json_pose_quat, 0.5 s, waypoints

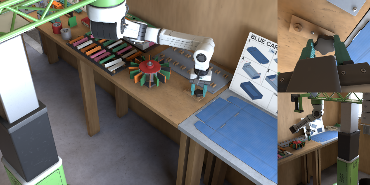R 703 -183 27, 0 0 -100, 56 -83 0, 43. Base. Camera -415 -911 1161, 53 54 -65, 70 -71 -1
{"arm": {"position": [0.703, -0.183, 0.027], "rotation": [0.001, -0.957, -0.291, -0.001], "gripper": 0.043}, "base": [0.000, 0.000, 0.000]}

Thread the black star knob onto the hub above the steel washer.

{"arm": {"position": [0.696, -0.147, 0.108], "rotation": [0.000, -0.931, -0.364, -0.001], "gripper": 0.034}}
